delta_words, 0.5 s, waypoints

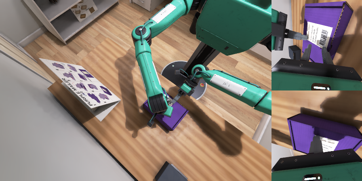R 154 711 129, 30 95 -2, -88 29 39, 0. L 223 695 198, -49 70 -52, 48 72 51, 34. Base. Camera 1628, -1 94 35, 100 1 0

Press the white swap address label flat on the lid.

R left 47 up 38 away 56 tipaway 0 open 60 L right 68 up 39 near 51 open 26 B500500500
